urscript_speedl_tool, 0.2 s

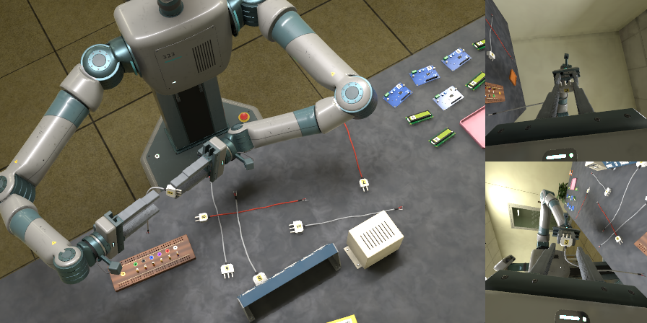R -351 1474 626, 65 28 71, -19 96 -20, 54. L -297 1495 676, -65 -27 -71, 19 -96 20, 35. Base. Camera 2573, -7 89 45, 100 8 0

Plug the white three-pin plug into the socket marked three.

speedl(in_tool([0.000, 0.000, 0.000, 0.00, 0.00, 0.00]), a=5) # right
rq_move(148) # right
speedl(in_tool([0.000, 0.000, 0.000, 0.00, 0.00, 0.00]), a=5) # left
rq_move(255) # left
set_base([0.000, 0.000, 0.00])
